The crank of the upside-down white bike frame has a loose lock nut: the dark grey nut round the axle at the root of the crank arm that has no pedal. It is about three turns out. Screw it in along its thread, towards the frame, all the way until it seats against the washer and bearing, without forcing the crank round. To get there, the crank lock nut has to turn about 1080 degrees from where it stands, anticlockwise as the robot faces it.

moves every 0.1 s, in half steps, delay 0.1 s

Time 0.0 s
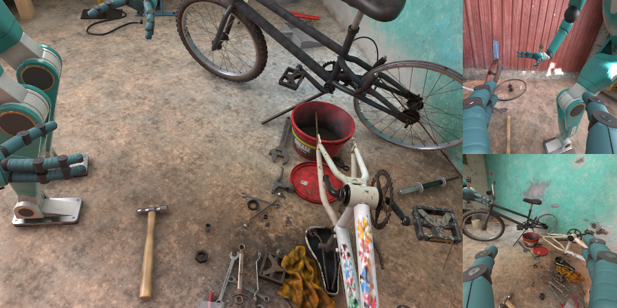C545 R430615362580510560560485422126t500425646i512574647m488574647e365538339 L435605464474512404404486524126t500575645i512426647m488426647e405539523

hold
R500502500 L500502500
R497508499e500506500 L497508499e498510505
R496516500e499512498 L497516499e496520517
R496522500501500502500e498518496 L496524502501500502500e495528524
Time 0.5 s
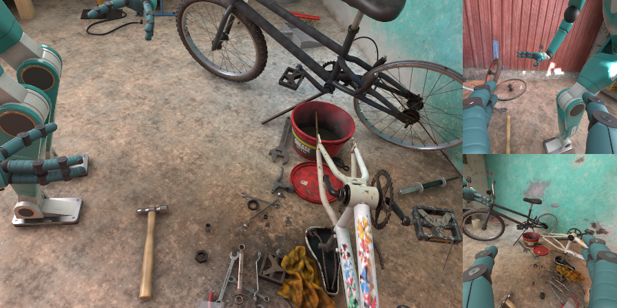C545 R429617362580510560560485422126t500425646i512574647m488574647e365539340 L435607463474512404404485524126t500575645i512426647m488426647e404541524

R499526498e500524494 L500528500e497534525
R499532498e500530494 L500534500e496540528
R500538500e500536496 L500538500e497546529
R500542500e504540498 L500540500e500546522
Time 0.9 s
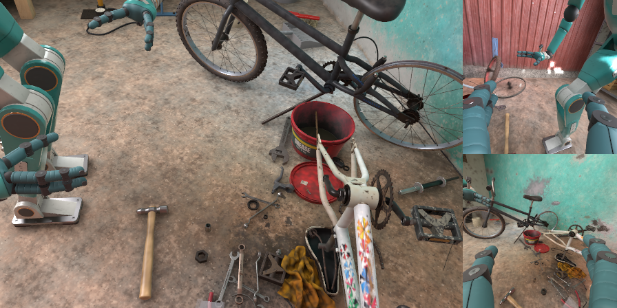C545 R429623362580511560561486422126t500425646i512574647m488574647e365544339 L434614463474513404404485524126t500575645i512426647m488426647e404548528

R500546500e510544504 L500546500e505546507
R502548499e511544506 L503548501e505544502
R503544501e505542502 L502544499e503544507
R501540502e502540499 L500540500e503542512
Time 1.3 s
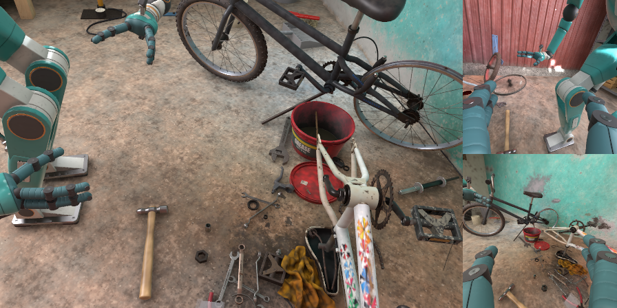C545 R429635362580511560561485422126t500425646i512574647m488574647e367556340 L434625463474512404404485524126t500575645i512426647m488426647e404560531

R500540500e504538498 L500538500e502540510
R502540499e504538500 L501538502e501540508
R502536499e501536497 L500536500e501540508
R500538500e502536499 L500538500e502538506
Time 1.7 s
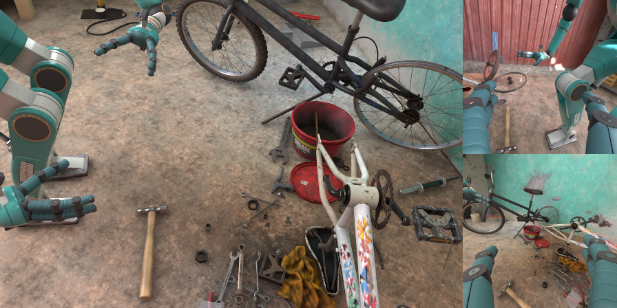C545 R429643362580510560561485422126t500425646i512574647m488574647e368565340 L434634463474512404404485524126t500575645i512426647m488426647e405569533

R500538500e503536501 L502538499e502538506
R501540502e505540502 L503540501e503538503
R503540501e505538502 L501538502e504538505
R500538500e503538501 L500538500e502538506
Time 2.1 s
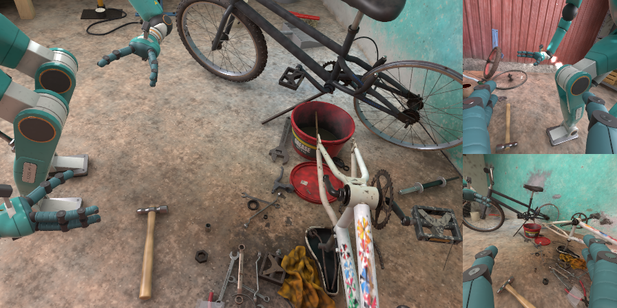C545 R429652362580511560561485422126t500425646i512574647m488574647e369573341 L435643463474512404404485524126t500575645i512426647m488426647e405578534

R500540500e506540504 L500540500e503540501
R500542500e509540505 L500540500e504540500
R500540500e506538504 L502540499e503538503
R500540500e503538501 L502538499e504540505
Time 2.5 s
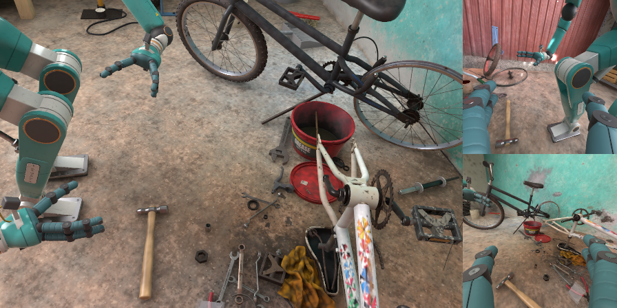C545 R429661362580511560561485422126t500425646i512574647m488574647e371582342 L435652463474512404404485524126t500575645i512426647m488426647e406586535

R502540499e504538500 L500538500e503540507
R502540499e504538500 L500540500e502540510
R500542500e505540502 L500544500e502542506
R500542500e505540502 L500542500e503542507
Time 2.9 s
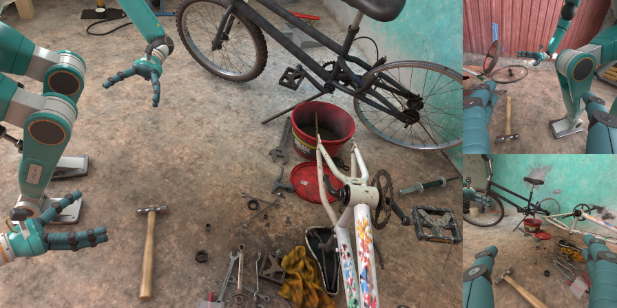C545 R429670362580511560561485422126t500425646i512574647m488574647e372591342 L435661463474512404404485524126t500575645i512426647m488426647e407595537

R500540500e502538499 L501540502e503542512
R500542500e504540500 L501542502e504544509
R500542500e504540498 L500542500e504544509
R500542500e504540500 L500542500e505544511
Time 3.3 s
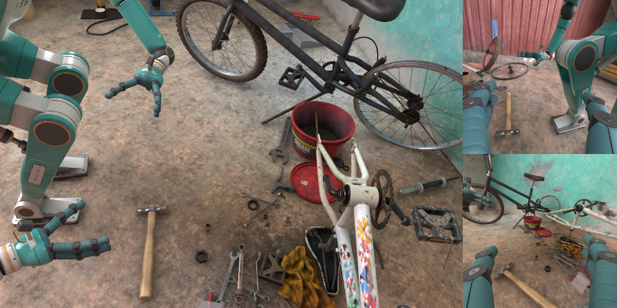C545 R429679362580511560561485422126t500425646i512574647m488574647e373600342 L435670463474512404404485524126t500575645i512426647m488426647e407605539

R500540500e503538497 L500540500e504542514
R500542500e504540498 L500540500e504544514
R500542500e504540498 L500542500e503544512
R501542502e504540498 L500542500e503544512
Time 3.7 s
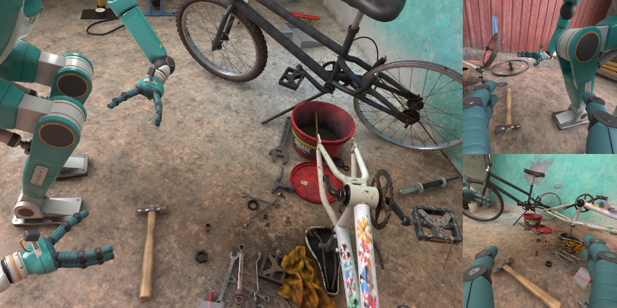C545 R429688362580511560561485422126t500425646i512574647m488574647e374609342 L435679463474512404404485524126t500575645i512426647m488426647e408615542

R502540499e503538497 L503540501e504544516
R502540499e503540497 L502540499e506544515
R500538500e500538496 L500538500e504542516
R500538500e503538497 L500538500e504542516
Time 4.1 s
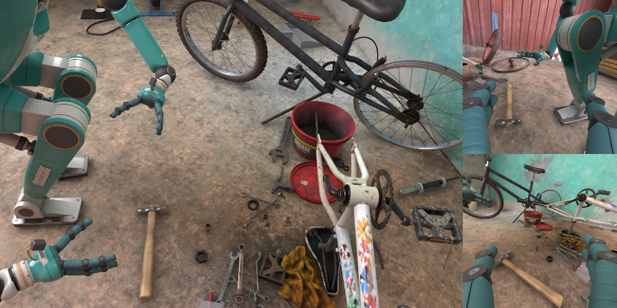C545 R430697362580510560561485422126t500425646i512574647m488574647e375618341 L435688463474513404404485524126t500575645i512426647m488426647e409624545

R500540500e506540500 L503540501e505542513
R502540499e507540501 L503540501e506542510
R502538499499500498500e504538500 L500536500e505540511
R503538501e504538500 L500536500499500498500e505538511
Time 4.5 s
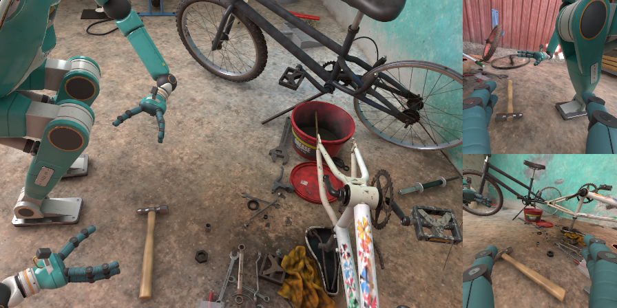C545 R430706362580510560561485422126t500425646i512574647m488574647e376627341 L435696463474512404404485524126t500575645i512426647m488426647e410633548

R503536501e504536500 L501536502e506536510
R500532500e504532498 L500532500e506534510
R500526500e500526496 L500526500e505528511
R500520500e502520499 L502520499e505520507
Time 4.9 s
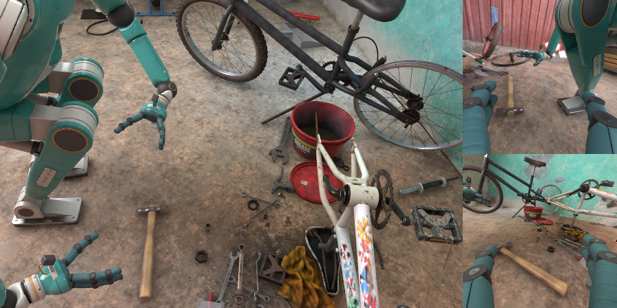C545 R430713362580510560561485422126t500425646i512574647m488574647e377634341 L435703464474512404404486524126t500575645i512426647m488426647e411641550

R500514500e503514503 L502514499e505510502
R500508500e503508503 Le504504500
R500504500
hold
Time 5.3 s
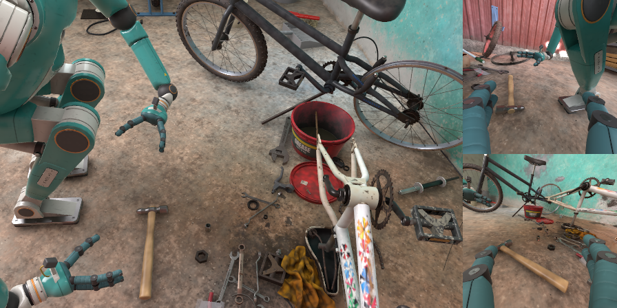C545 R430715362580510560560485422126t500425646i512574647m488574647e377636341 L436705464474513404404486524126t500575645i512426647m488426647e412642551

L498502501
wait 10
R503498501t500501500i500499500m500499500
R519490505506506504500t500509500i500491500m500491500
R539482510515510509500t500512500i500488500m500488500
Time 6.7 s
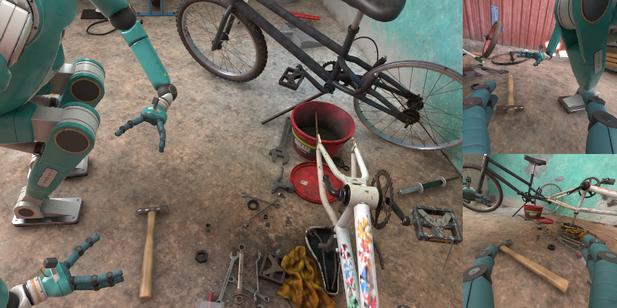C545 R431715363580510559560485421126t500426646i512573647m488573647e377635341 L435705464474512404404486524126t500575645i512426647m488426647e412642551

R563470517520514511500t500511500i500489500m500489500
R583462522525516513500t500508499i500490499m500490499
R588458524526518515500t500506500i500489500m500489500
R589458526525518513500t500506500i500489500m500489500
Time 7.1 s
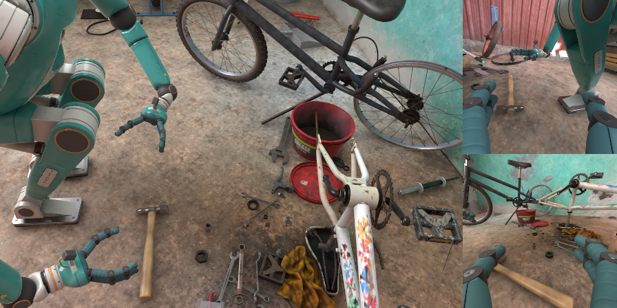C545 R446708366585508551551504414100t500440646i512557647m488557647e375630336 L435705464474512404404486524126t500575645i512426647m488426647e412642551

R588458524527518513500t500506500i500488500m500488500
R592460522528518510500t500507500i500489496m500489496
R592460522528516510500t500508500i500489491m500489491
R592460522528516510500t500509500i500487485m500487485
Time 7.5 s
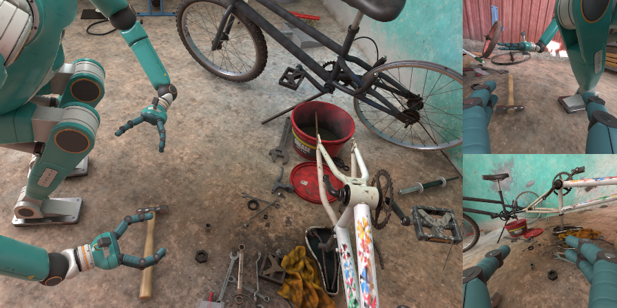C545 R466699371591507541538527411078t500447646i512543645m488543645e378630335 L435705464474512404404486524126t500575645i512426647m488426647e412642551

R590460523528518510500t500509497i500489488m500489488
R590462523529518507500t500509493i500491493m500491493
R591464520528516505500t500509489i500497497m500497497
R593464520528516505500t500512487i500497499m500497499
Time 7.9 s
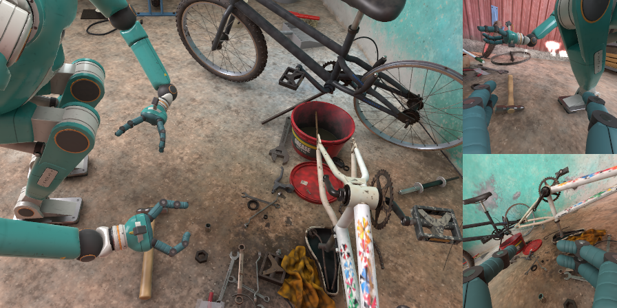C545 R487690376595505530524548416053t500459641i512529631m488529631e382636339 L435705464474512404404486524126t500575645i512426647m488426647e412642551

R593464520529516507500t500510490
R593464520529516507500t500506498
R594466517530518505500t500501504i500494498m500494498
R594468517529518503500t500496502i500499500m500499500
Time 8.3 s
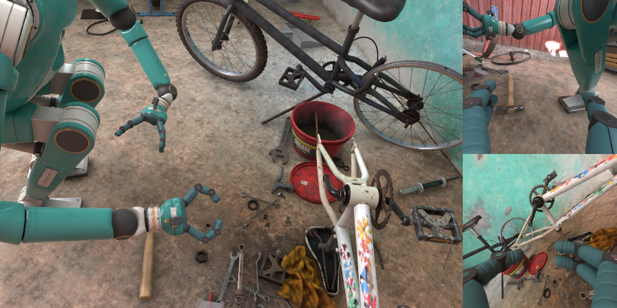C545 R505683380598504521513565425040t500470630i512527631m488527631e387643346 L435705464474513404404486524126t500575645i512426647m488426647e412642551

R593470515529516503500t500500497i500501500m500501500
R595470514529516501500
R596472512530516500500t500503497
R596476512530516500500t500502499
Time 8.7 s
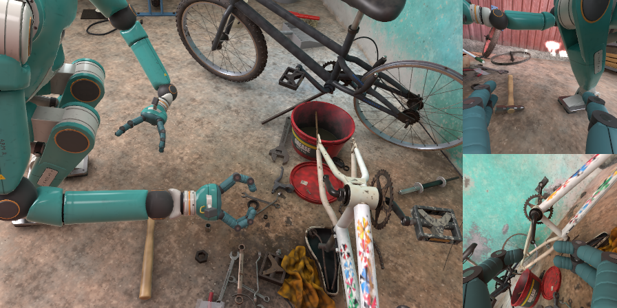C545 R529675384600502508503582443040t500470630i512527630m488527630e402655368 L435705464474513404404486524126t500575645i512426647m488426647e412642551

R597480509530516500500
R596482507530516498500t500501500
R586486503527514497500
R570492501525512498500
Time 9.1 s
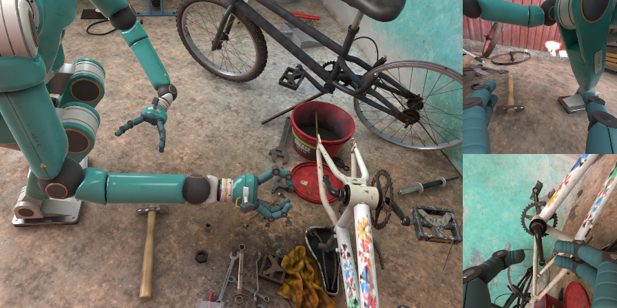C545 R551670386600500497499593464038t500471630i512527630m488527630e421656382 L435705464474513404404486524126t500575645i512426647m488426647e412642551

R554496499517510499500
R539498499508506499500
R519500499
hold
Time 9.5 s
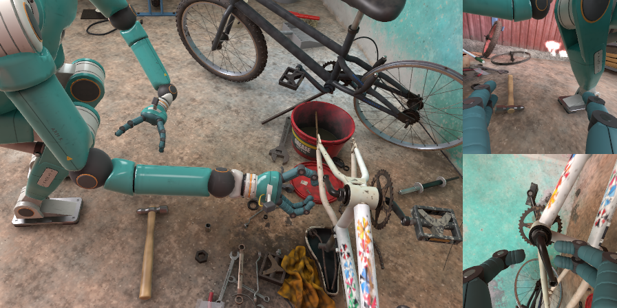C545 R561669385600499491498597474038t500472630i512527630m488527630e430654384 L435705464474513404404486524126t500575645i512426647m488426647e412642551

hold
R511498500
R524498501t500503499i500498500m500498500
R533498501t500501500i500500501m500500501
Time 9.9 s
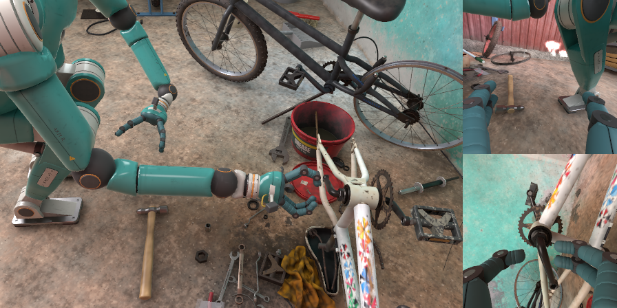C545 R563669386600499491498597474038t500472629i512527630m488527630e433653384 L435705464474513404404486524126t500575645i512426647m488426647e412642551

R539498501498502501500t500502499i500498500m500498500
R540498498t500499500i500500501m500500501
R536500498t500502499i500498499m500498499
R530502498t500500501i500499500m500499500
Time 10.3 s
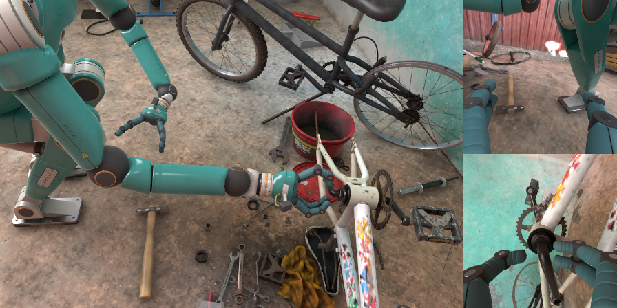C545 R571668385599499490498596473036t500473629i512526631m488526631e442650383 L435705464474512404404486524126t500575645i512426647m488426647e412642551

R523500499t500503501i500496500m500496500
R514500498t500504501i500495500m500495500
R508500499t500504500i500495500m500495500
Rt500503500i500495500m500495500
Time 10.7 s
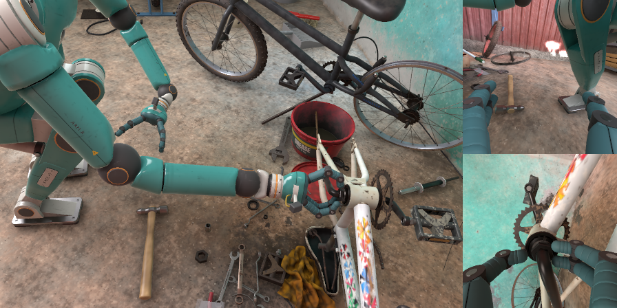C545 R576669385599500490498596473028t500476630i512522631m488522631e446647382 L435705464474512404404486524126t500575645i512426647m488426647e412642551

Rt500503500i500500501m500501500
Rt500503500i500501500
Rt500503500
Rt500504500
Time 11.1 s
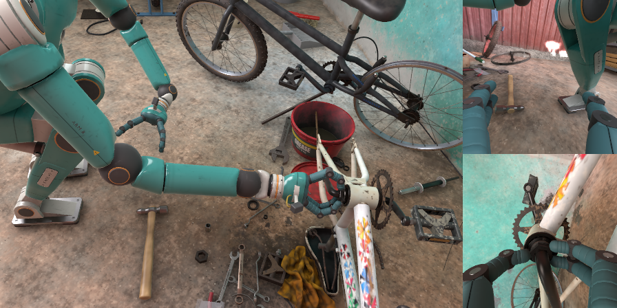C545 R576669385599500490498596473025t500480630i512522631m488522631e446647382 L435705464474512404404486524126t500575645i512426647m488426647e412642551

Rt500500499i500497499m500498499
Rt500501498i500495498m500496499
Rt500504497i500493498m500494498
R500500500477500503500i500494498
R500500500433500506500
R500500500404500510500t500505498i500494498m500496499
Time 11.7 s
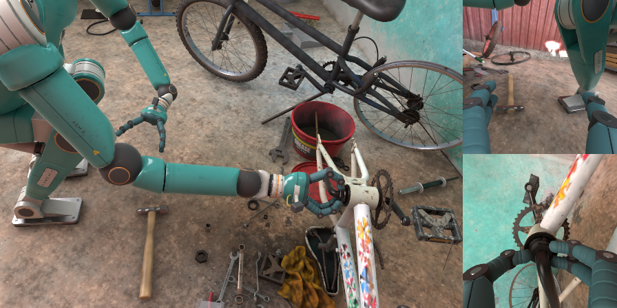C545 R576669385600500490496592460022t500481629i512520630m488520630e446647383 L435705464474512404404486524126t500575645i512426647m488426647e412642551

R500500500396500511500
R500500500394502512500
R499500498394502510500
R499500498419500508500t500503499i500497499m500498499
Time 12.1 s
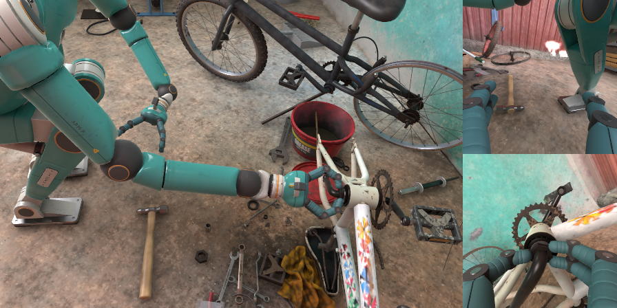C545 R576669385599500490491535407022t500481629i512520631m488520630e446648388 L435705464474512404404486524126t500575645i512426647m488426647e412642551

R499500498460500504500t500501500i500500499m500500499
Rt500499500i500502500m500502500
Rt500497500i500503500m500503500
R499498498525500498500t500496500i500504500m500504500
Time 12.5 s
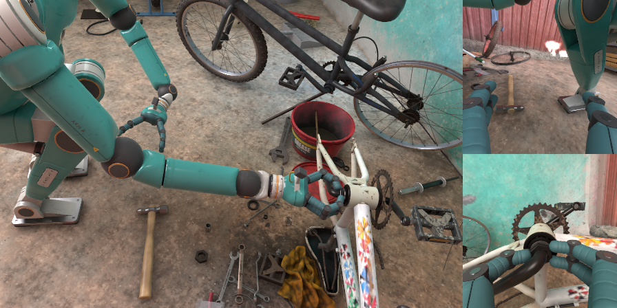C545 R576669385600500490490508401025t500479630i512521631m488521630e446648388 L435705464474512404404486524126t500575645i512426647m488426647e412642551

R500498500569500493500m500504500
R500500500598498490500t500498500m500502500
R500502500606498490500t500498500
R499500498606498490500
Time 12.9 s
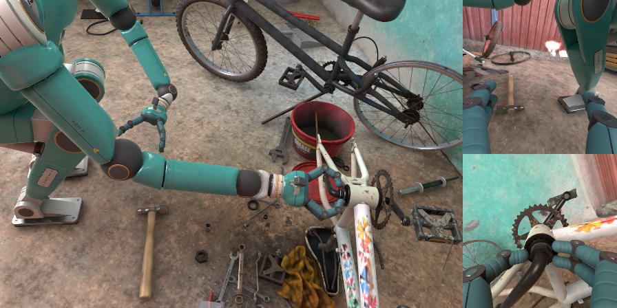C545 R576669385600499490493559419032t500476630i512525631m488525630e446648385 L435705464474513404404486524126t500575645i512426647m488426647e412642551

R500498500606500490500
R499500498606500490500t500506500i500495500m500495500
R500500500606498488500t500506500
R499500498583498491500i500495500m500495500
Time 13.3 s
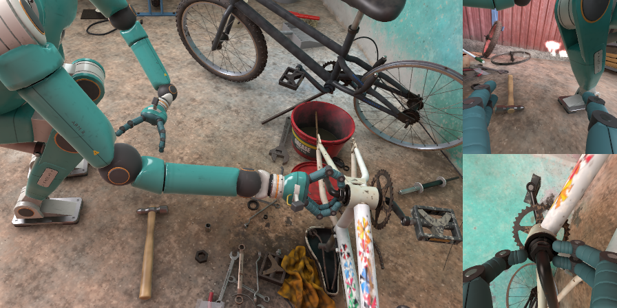C545 R576669385599500490498597478031t500476630i512524631m488524630e446647382 L435705464474512404404486524126t500575645i512426647m488426647e412642551

R500500500540500496500i500495500m500500501
Rt500497500i500498500m500501500
Rt500499499i500499499m500497499
R500498500500500500500t500502498i500497498m500496498
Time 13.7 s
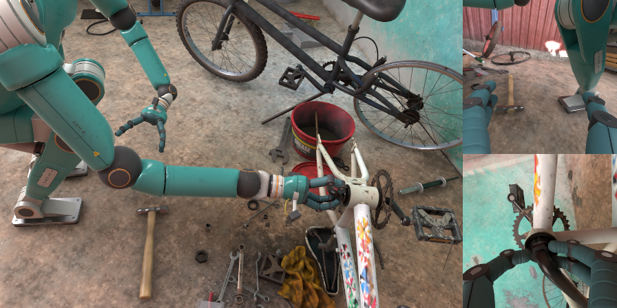C545 R576669384600500490502599515025t500479630i512519631m488522631e447647379 L435705464474512404404486524126t500575645i512426647m488426647e412642551

hold
R501498502475500502500m500496498
R501498502431500507500
R501498502404500510500t500503499i500496499m500495499
R501500502396502511500e496506528
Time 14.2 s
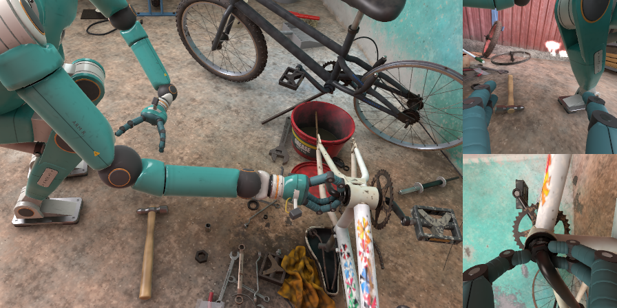C545 R576669385600500490499600491023t500480628i512519630m488520630e447647381 L435705464474512404404486524126t500575645i512426647m488426647e412642551

R501500502394502510500t500503499i500495499
R500500500392500511500t500504498i500495498m500494498
R500500500392500512500
R500500500394502512500t500506498i500495498m500494498
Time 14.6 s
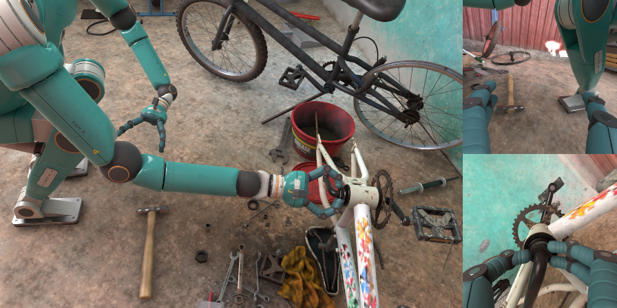C545 R576669385600500491493562422021t500480629i512518630m488519631e446648385 L435705464474513404404486524126t500575645i512426647m488426647e412642551

R500502500419502508500t500503499i500498499m500497499
R500502500460500504500t500499500i500501500m500501500
R500500500487500501500t500498500i500502500m500502500
Rt500497500i500503500m500503500
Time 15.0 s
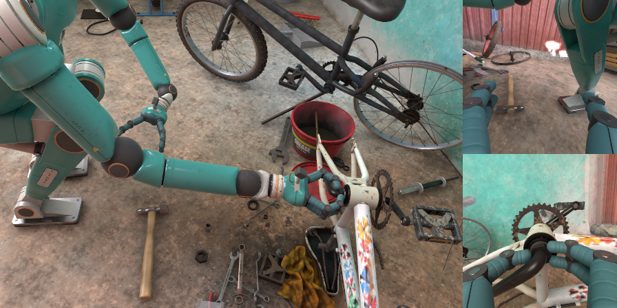C545 R576669385600500491491508401023t500479629i512518630m488520631e446648388 L435705464474513404404486524126t500575645i512426647m488426647e412642551

R500500500525500498500t500496500i500504500m500504500
R499500498569500493500t500496500i500504500m500504500
R499500498598500490500i500504500
R500500500606498490500i500503500
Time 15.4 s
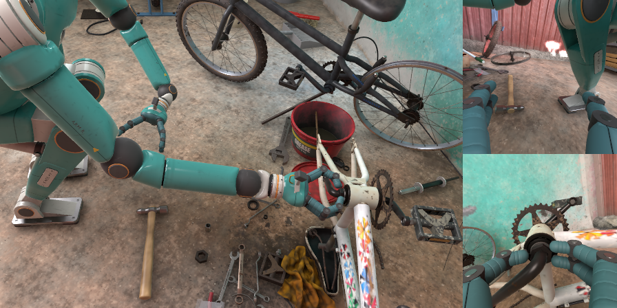C545 R576669385600500490491531405030t500476629i512522630m488524631e446648387 L435705464474513404404486524126t500575645i512426647m488426647e412642551

R500500500608498489500t500499501
R499498498608500488500
R499498498606500488500t500506501i500495500m500495500
R500500500606498490500t500506500i500495500
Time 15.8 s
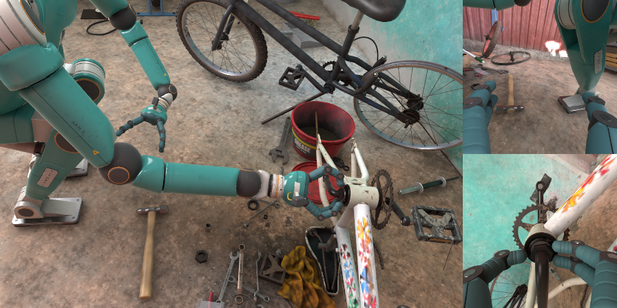C545 R576669385599499490497595468034t500474629i512524630m488525631e446647382 L435705464474512404404486524126t500575645i512426647m488426647e412642551

R502500499583498491500i500495500m500495500
R500498500540500496500t500503500i500501500m500500499
hold
R500500500500500500500t500498499i500498499m500498499
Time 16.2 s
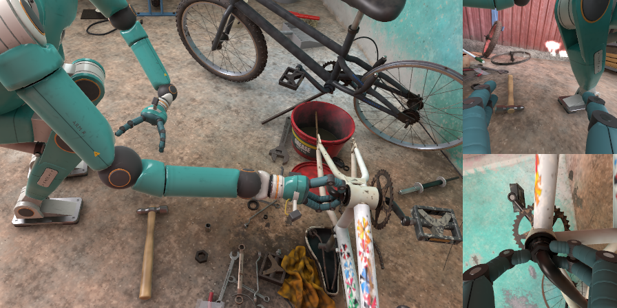C545 R576669385600500490501599515025t500480630i512522631m488522631e447647380 L435705464474512404404486524126t500575645i512426647m488426647e412642551

Rt500500498i500494498m500494498
R500500500t500503497i500493498m500492498
R500498500475500502500m500494498
R500498500433500506500t500505498i500494498m500494498
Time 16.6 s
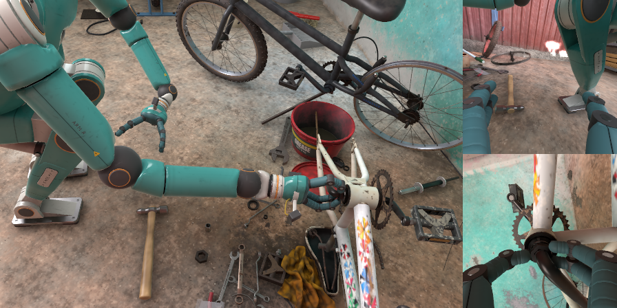C545 R576669385600500490501599513023t500480628i512520630m488519630e447647380 L435705464474512404404486524126t500575645i512426647m488426647e412642551

R500498500404500510500
R500498500394502510500
R500498500394502510500
R500498500394502512500
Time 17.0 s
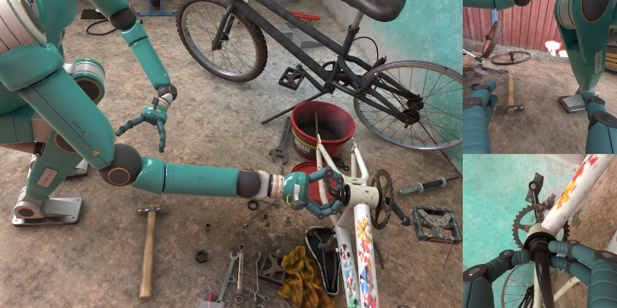C545 R576669385600499490495583444022t500480628i512519630m488518630e446648384 L435705464474512404404486524126t500575645i512426647m488426647e412642551

R500498500394502512500
R500500500392500511500
R500500500417500509500t500502499i500497499m500498499
R500498500460500504500t500501500i500500501m500501500
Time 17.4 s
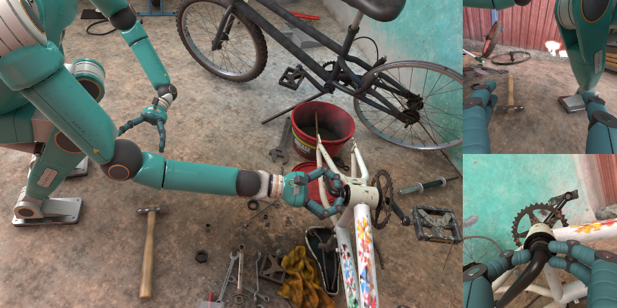C545 R576669385600500491491518402022t500480628i512519630m488518630e446648387 L435705464474512404404486524126t500575645i512426647m488426647e412642551

R500498500t500499500i500502500m500502500
R500500500498502501500t500497500i500503500m500503500
R500500500523500499500t500496500i500504500m500504500
R500500500569498493500t500496500i500504500
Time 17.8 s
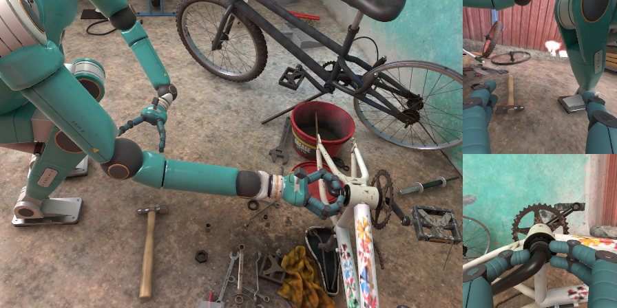C545 R576669385599499490490510401027t500477629i512521631m488521631e446648387 L435705464474512404404486524126t500575645i512426647m488426647e412642551

R499500498598500491500t500498500m500503500
R500502500606500490500
R500500500606498490500t500499501
R499500498606498490500
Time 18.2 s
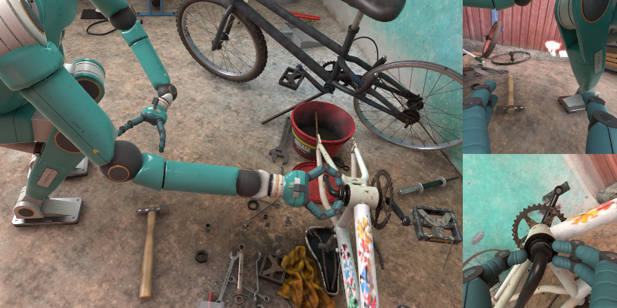C545 R576669385599500490493574433033t500475629i512525631m488524631e446648383 L435705464474512404404486524126t500575645i512426647m488426647e412642551

R500498500608500488500t500506501i500495500m500495500
R500500500608500488500t500506500
R499500498583498491500i500495500m500495500
R499500498538498497500t500503500i500495500m500498500
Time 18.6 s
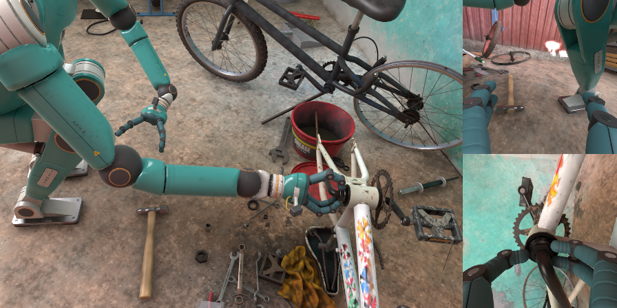C545 R576669385599500490501600506025t500479630i512521631m488521631e447647379 L435705464474512404404486524126t500575645i512426647m488426647e412642551

Ri500499500m500500499
R501498502500500500500t500497500i500499499m500499499
Rt500499498i500497498m500496498
Rt500502498i500495498m500494498
R501498502477500501500t500504498i500494498m500494498
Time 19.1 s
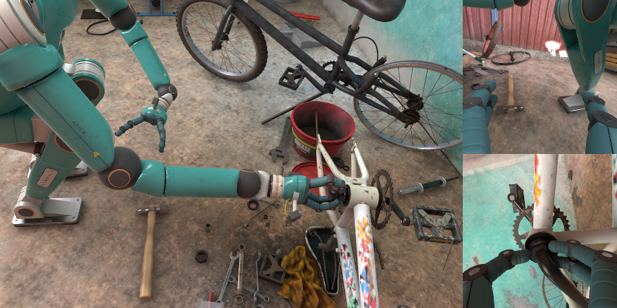C545 R576669384600500490502599515024t500479629i512519631m488521631e447647379 L435705464474512404404486524126t500575645i512426647m488426647e412642551

R501498502433500506500i500496498
R501498502402502510500i500496498
R501498502394502512500
R501500502394502512500t500503499i500495498e496504528
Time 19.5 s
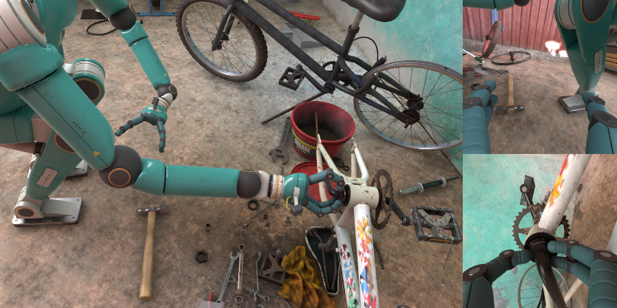C545 R576669385600500490496593462022t500480628i512518630m488520630e446647382 L435705464474512404404486524126t500575645i512426647m488426647e412642551

R500500500394500510500m500495498
R500502500394500510500
R500502500394502512500t500505498i500494498m500493498
R500502500417502509500t500503499i500497499m500497499
